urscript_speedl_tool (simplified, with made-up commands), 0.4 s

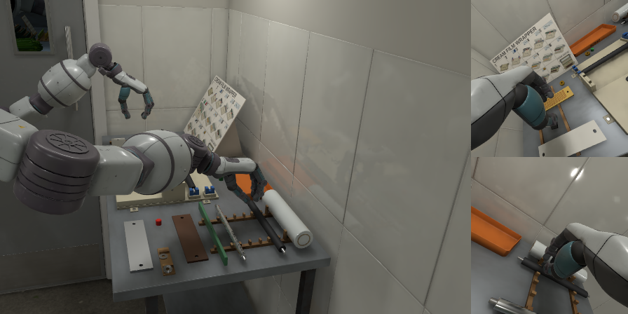R 75 594 1112, 38 92 11, 88 -39 27, 5, tips 21 44 153, 34 71 155, 9 69 154. L -362 506 1577, 0 100 0, -95 0 -30, 41, tips 21 -28 153, 33 -89 154, 9 -89 154. Base. Camera 1476, 2 39 92, 100 -5 0

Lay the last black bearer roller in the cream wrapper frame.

right: speedl(in_tool([-0.002, -0.001, 0.001, 0.00, 0.01, 0.01]), a=5)
right: rq_move(255)
right: set_thumb([-0.001, 0.007, 0.000])
right: set_index([0.000, -0.006, 0.001])
right: set_middle([0.000, -0.004, 0.001])
left: speedl(in_tool([0.000, 0.000, 0.000, 0.00, 0.00, 0.00]), a=5)
left: rq_move(168)
left: set_thumb([0.000, 0.000, 0.000])
left: set_index([0.000, 0.000, 0.000])
left: set_middle([0.000, 0.000, 0.000])
set_base([0.000, 0.000, 0.000])
